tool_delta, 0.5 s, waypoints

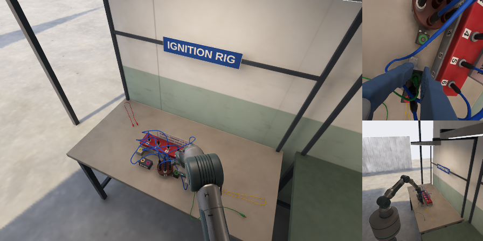R 57 1070 617, 11 97 21, 41 -24 88, 22. Base. Camera 1179, 1 71 70, 100 -2 0

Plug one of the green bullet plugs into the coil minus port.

R499502498503500500500 B500500500
